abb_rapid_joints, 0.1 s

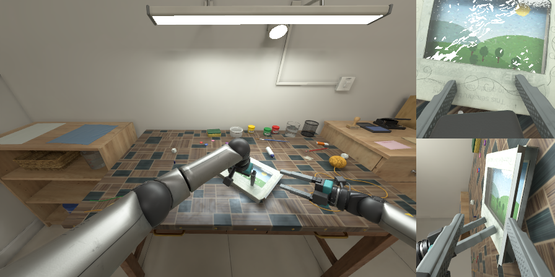R joints 15 65 -32 80 -22 41 -12, 487 -285 77, 68 70 -23, -16 -17 -97, 58. L joints 62 -6 -63 60 40 -75 25, 529 -138 37, 36 -23 -90, -53 -85 0, 80. Torso joints 145. Camera 100 1 480, 87 1 -50, 1 -100 0
T_ROB_R: MoveAbsJ [15.5,65.0,-32.3,80.2,-22.0,40.5,-12.1], vmax, fine, tool0;
T_ROB_R: g_MoveTo 57.7;
T_ROB_L: MoveAbsJ [61.7,-5.8,-63.4,60.0,40.4,-75.1,24.5], vmax, fine, tool0;
T_ROB_L: g_MoveTo 79.9;
Set_torso [145.5];

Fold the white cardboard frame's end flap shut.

T_ROB_R: MoveAbsJ [18.2,65.8,-34.1,83.8,-23.7,37.1,-8.3], vmax, fine, tool0;
T_ROB_L: MoveAbsJ [61.6,-5.9,-63.4,59.5,40.5,-74.9,24.4], vmax, fine, tool0;
T_ROB_L: g_MoveTo 80.0;
